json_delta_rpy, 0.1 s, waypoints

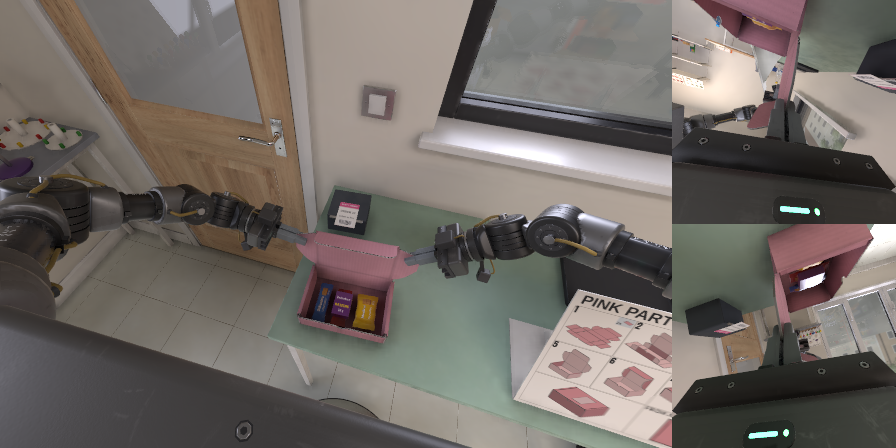R 502 -62 1026, -8 79 -61, -100 -3 10, 2. L 495 202 1021, 0 -97 -24, 100 2 -10, 2. Base. Camera 122 19 1620, 58 15 -80, 25 -97 0

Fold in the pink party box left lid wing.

{"right": {"position": {"x": -12.2, "y": 3.2, "z": 0.0}, "rotation": {"roll": -1.8, "pitch": -0.2, "yaw": -21.1}, "grip": 0.00}, "left": {"position": {"x": -13.1, "y": -4.5, "z": 0.1}, "rotation": {"roll": 2.3, "pitch": -0.4, "yaw": 21.0}, "grip": 0.00}}
